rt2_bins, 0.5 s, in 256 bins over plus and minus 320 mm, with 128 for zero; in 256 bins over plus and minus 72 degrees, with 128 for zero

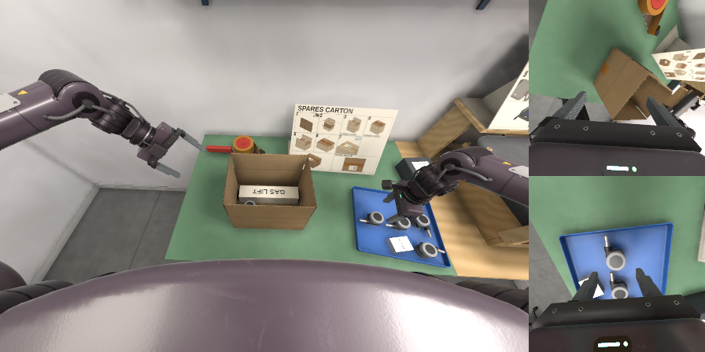R 365 -456 878, 0 0 -100, 98 -21 0, 68. L 463 239 1044, -2 -58 -82, 48 -72 50, 110. Base. Head 0 57. Camera 125 -1 1488, 54 0 -84, 0 -100 0

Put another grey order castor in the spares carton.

0 128 128 112 128 128 132 97 128 128 128 128 128 128 0 128 128 128 128 128
